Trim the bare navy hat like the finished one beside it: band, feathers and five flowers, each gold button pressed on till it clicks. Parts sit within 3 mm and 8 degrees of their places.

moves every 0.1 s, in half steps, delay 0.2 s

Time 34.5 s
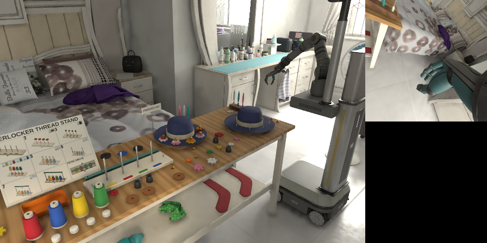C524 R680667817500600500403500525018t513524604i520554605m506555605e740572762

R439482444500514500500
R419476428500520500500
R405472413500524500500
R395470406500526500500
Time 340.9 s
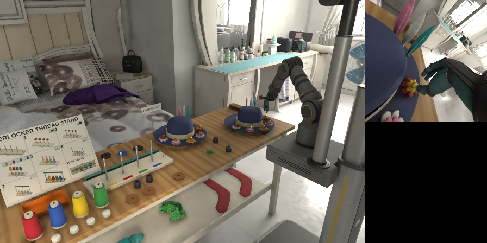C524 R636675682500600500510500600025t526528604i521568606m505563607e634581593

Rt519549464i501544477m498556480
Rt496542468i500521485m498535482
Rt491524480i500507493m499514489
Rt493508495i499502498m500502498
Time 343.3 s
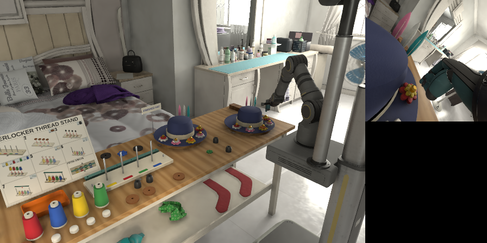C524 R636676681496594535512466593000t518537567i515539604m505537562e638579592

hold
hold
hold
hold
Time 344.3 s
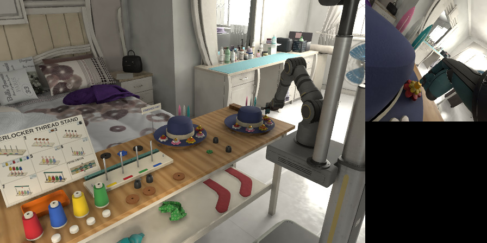C524 R636679681496593538513463592000t518537567i515539604m505537562e638581594

R500516500
R500514500
R500518500
R500522500i499502501
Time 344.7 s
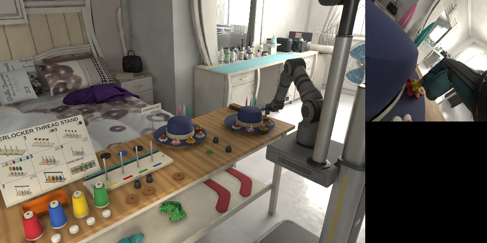C524 R636681681496592538513463592000t518537567i515539604m505537562e638582595

R500526500
R500530500
R500532500
hold
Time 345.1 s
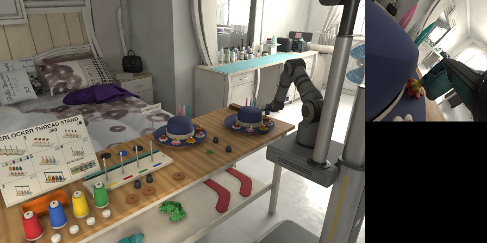C524 R636681681496592539513461591000t518537567i514541605m505537562e638583596

hold
hold
R502514501
R501494496
R501470484496506501500
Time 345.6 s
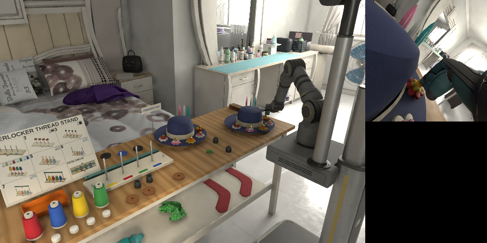C524 R636681680496592539513461591000t518537567i514542605m505537562e638583596

R500446465498512499500
R495442432500524500500i500499500
R495458407500532500500
R493488398498536499500
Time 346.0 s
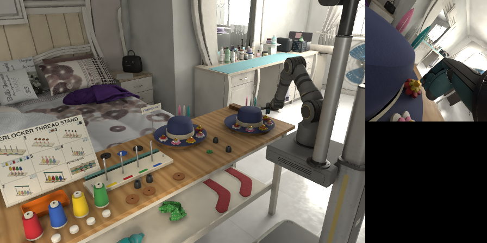C524 R636676676498592538517463591000t518537567i514541605m505537562e636577591

R497510405498534499500
R498528430498524499500
R499534456501516498500
R500528479
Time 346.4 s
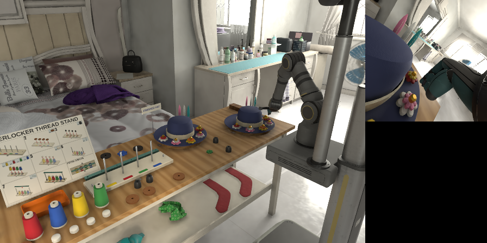C524 R635675662504592538533463587000t518537567i514540605m505537562e630572584

hold
hold
hold
R500500500
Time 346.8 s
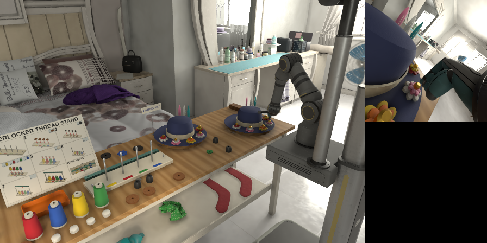C524 R635678659506592538536462586000t518537567i514540605m505537562e628574585

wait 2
R500502500
R501506498
R501510498
R501512498
R500514500
R500514500
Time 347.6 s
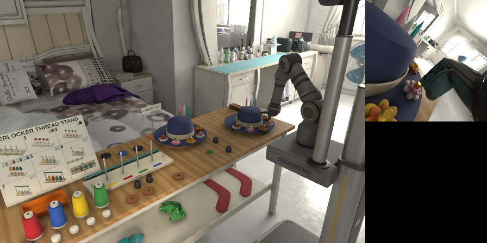C524 R635679658506592538536462586000t518537567i514540605m505537562e628575586

R499516502
R500516500
R500520500
R500524500
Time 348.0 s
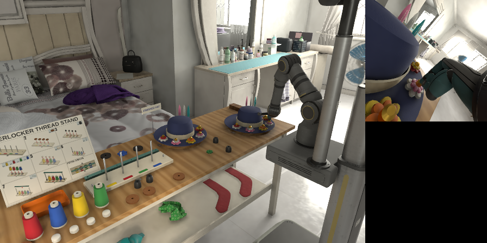C524 R635681659506592539536462585000t518537567i515540604m505537562e627576587

R500528500
R500530500496500501500
Ri500501500
R501530502
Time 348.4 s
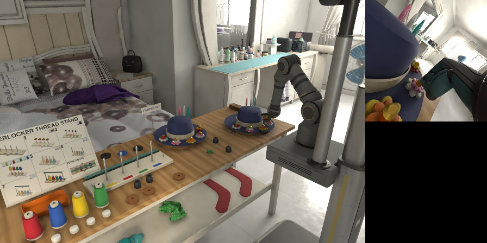C524 R635681658506592540536461585000t518537567i514540605m505537562e627577587

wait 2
Ri500501500
hold
R499526502
R500512500
R497494497
R487468488496506501500
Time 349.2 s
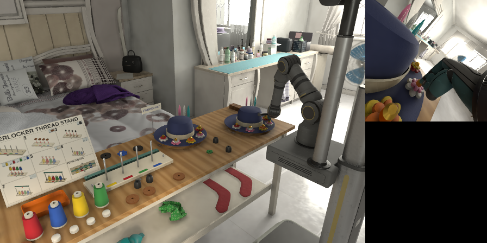C524 R635681658506592540536461585000t518537567i515540604m505537562e627577587

R475446474498512499500
R452440452500524500500i500501500
R435458431500532500500i500501500
R429488424498536499500i500501500
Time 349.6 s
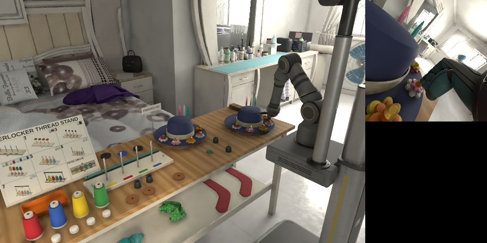C524 R633677656507592538539462584000t518537567i515539604m505537562e626572581

R434512428498532499500i499500500
R453530446498524499500i499500500
R470536466498516499500i500501501
R486528485i500502501
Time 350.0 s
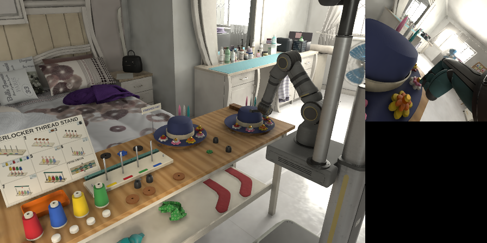C524 R622675644514592536554463576000t518537567i515538604m505537562e620571576

hold
hold
hold
R502500501
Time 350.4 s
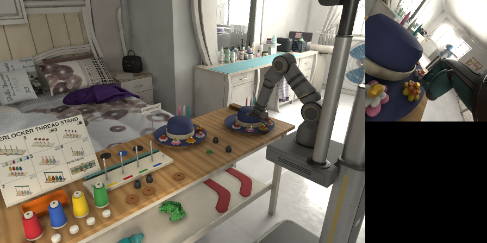C524 R620678642515593535557463574000t518537567i515540605m505537562e617574577

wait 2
R502504501
R502506499
R502510499
R502512501
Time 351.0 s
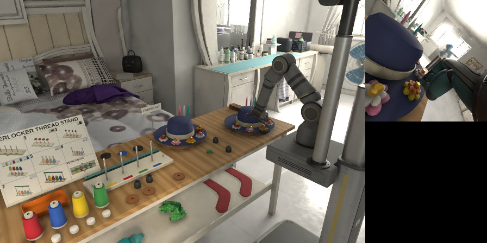C524 R621679642515593535557463574000t518537567i515540605m505537562e617574577

R502514501
R501514502
R500514500
R500514500
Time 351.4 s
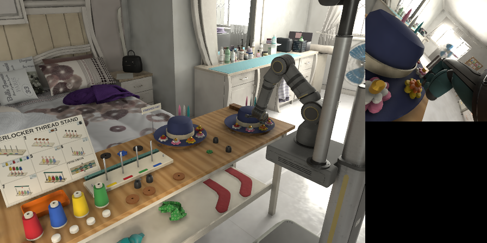C524 R621681642515592535557463574000t518537567i515540605m505537562e616575578

R500518500
R500522500
R499524502i500499500
R499526502
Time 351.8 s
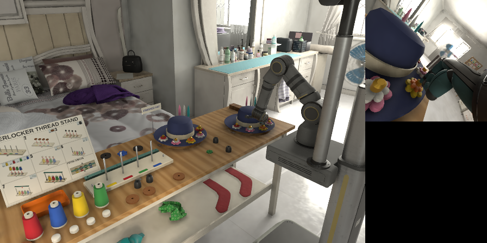C524 R621681642516592536557462573000t518537567i515541605m505537562e616576579

hold
R501526502i500498499
Ri500497499
hold
Ri500497499
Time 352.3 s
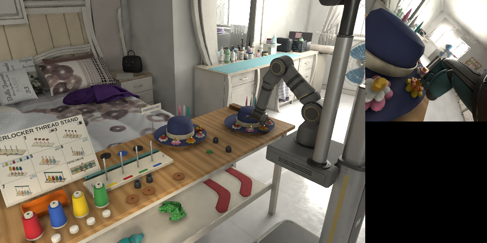C524 R621681642516592536557461573000t518537567i514542605m505537562e615576579

Ri500496499
R501524502
R501510502
R498490501i500496499
R482466499
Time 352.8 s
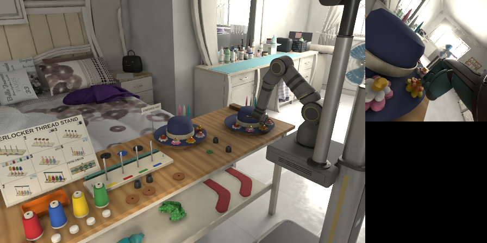C524 R621681642516592536557461573000t518537567i514541605m505537562e615576579

R461446497
R432444490i500499500
R408462487i500501501
R400490487i500502501
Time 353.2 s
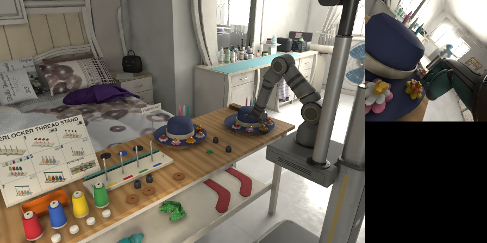C524 R618677642516592535557463574000t518537567i515538604m505537562e617572575

R406512486
R432526490
R456532493
R478526498
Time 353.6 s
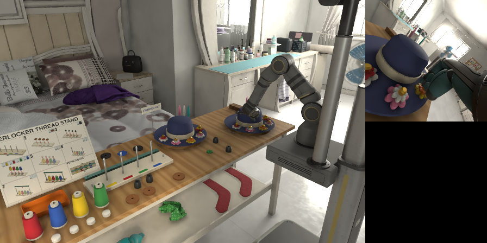C524 R602675639516593535557463574000t518537567i515540605m505537562e613575575

hold
hold
hold
hold
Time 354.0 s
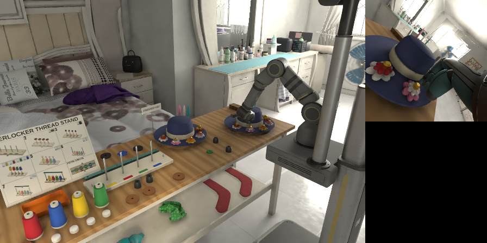C524 R599678639516593535557463574000t518537567i515540605m505537562e610578576

hold
hold
R502500501
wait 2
R502502501
R502504501
R504508501
R502512501
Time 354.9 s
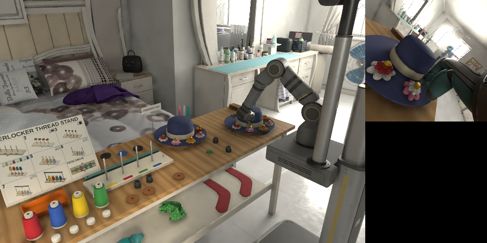C524 R599679639515593535557463574000t518537567i515540605m505537562e610578576

R502512501502500501500
R500514500
R499512502
R499514502
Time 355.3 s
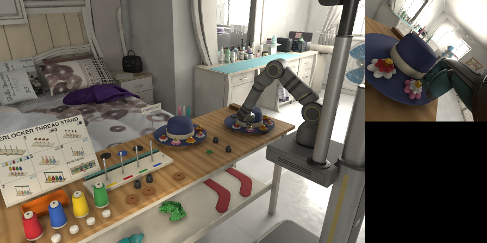C524 R599680639515592535557463573000t518537567i515540605m505537562e609579576

R502514501
R502518501
R502522501
R501526502
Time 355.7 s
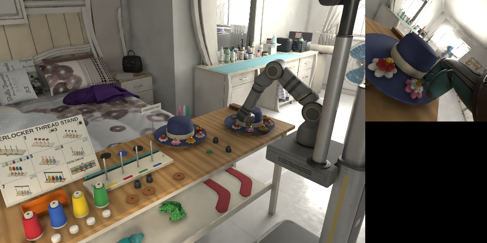C524 R599681639515592536557462573000t518537567i515542605m505537562e609580577

R501526502i500498499
hold
Ri500497499
Ri500496499
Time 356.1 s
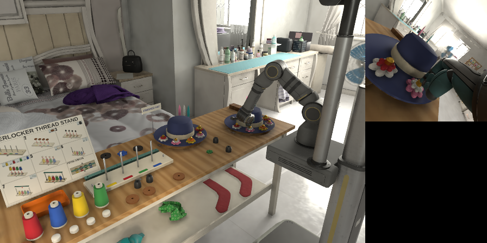C524 R599681639515592537557461573000t518537567i514543605m505537562e608581577

hold
Ri500495498
hold
Ri500497499
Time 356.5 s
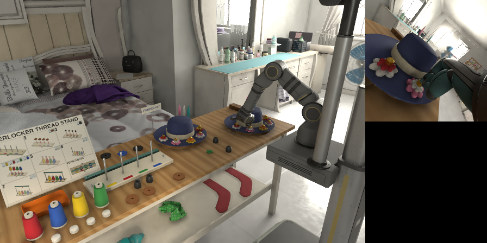C524 R599681639515592537557461573000t518537567i514542605m505537562e608581577

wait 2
R502514501
R501498502
R491476508
R476452516i500497499
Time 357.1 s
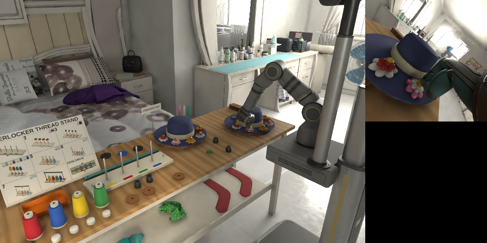C524 R599681639515592537557461573000t518537567i514541605m505537562e608581577

R451442531
R426452545i500501500
R416478552
R416504552
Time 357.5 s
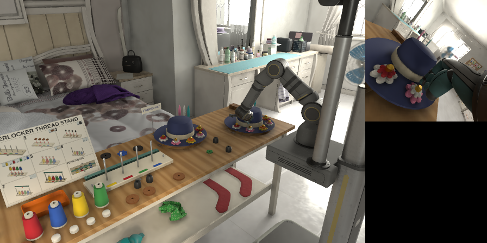C524 R595675641515592535557462573000t518537567i515538604m505537562e610578576

R434522541i499503501
R454532528
R475528515i500501501
Ri500501500
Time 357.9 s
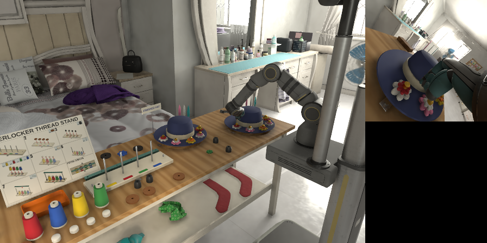C524 R582675649516592535557463573000t518537567i515538604m505537562e606586579

R497508503i500501500
hold
hold
hold
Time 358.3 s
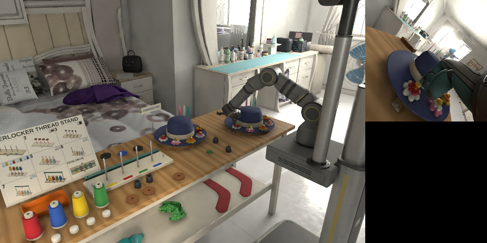C524 R580678650515592535557463573000t518537567i515540604m505537562e604589580

R502502501
R502506499
R502510499
R502512499
R502514501
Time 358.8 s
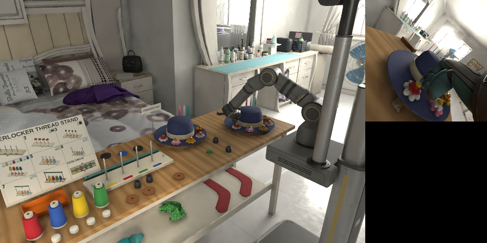C524 R580679650515592535557463573000t518537567i515540604m505537562e604589580

R500514500
R500514500
R500514500
R502518501i499503501
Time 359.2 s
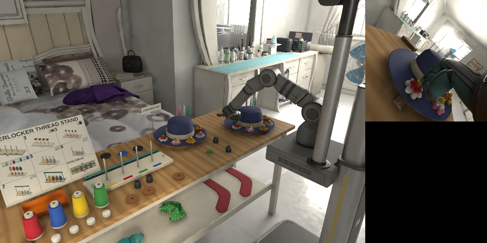C524 R580681650515592536557462573000t518537567i515540604m505537562e604590581

R502522501
R502526501
R503528503
R503530503
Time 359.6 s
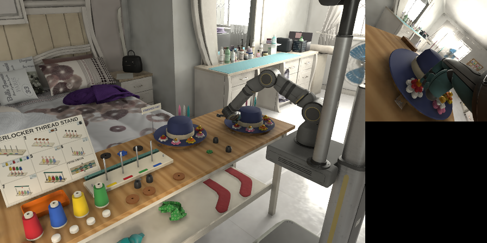C524 R580681649515592537557462573000t518537567i514543605m505537562e603591581

hold
Ri500499500
hold
Ri500498499
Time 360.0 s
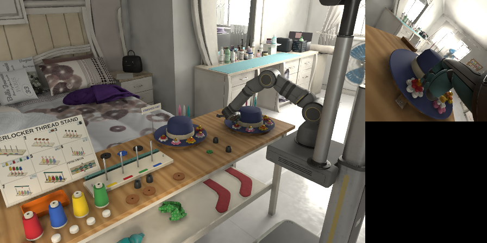C524 R580681649515592537557461573000t518537567i514543605m505537562e603592581

Ri501495498
Ri501494498
R505516504i501492497
R503496503
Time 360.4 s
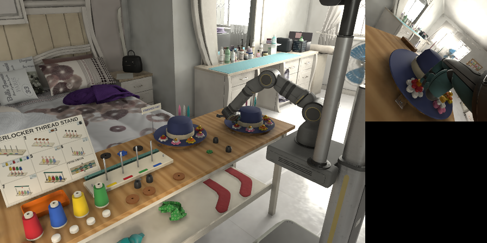C524 R580681650515592537557461573000t518537567i514542605m505537562e603592581

R503464503i501495498
R500426500i501494498
R493386494i500498499
R486368485i500502501
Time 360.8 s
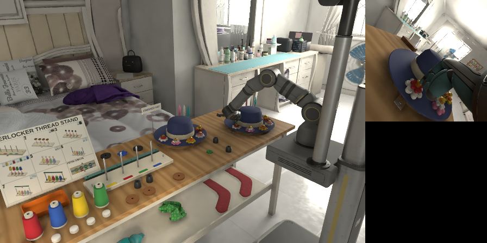C524 R580678650515592535557462573000t518537567i515537603m505537562e605588580

R474370475
R467378471
R465400469i500502501
R470422474i499502501
